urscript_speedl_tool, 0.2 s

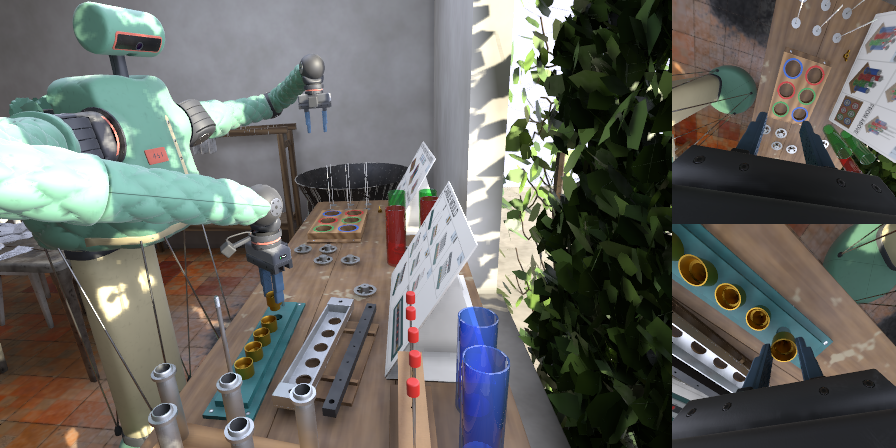R -173 429 799, 0 100 0, -69 0 72, 33. L -78 138 1474, 0 100 0, 99 0 -11, 46. Camera 510, -2 32 95, 100 7 0

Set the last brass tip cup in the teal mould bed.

speedl(in_tool([-0.001, -0.002, 0.050, 0.00, 0.00, 0.00]), a=5) # right
rq_move(203) # right
speedl(in_tool([0.000, 0.000, 0.000, 0.00, 0.00, 0.00]), a=5) # left
rq_move(147) # left
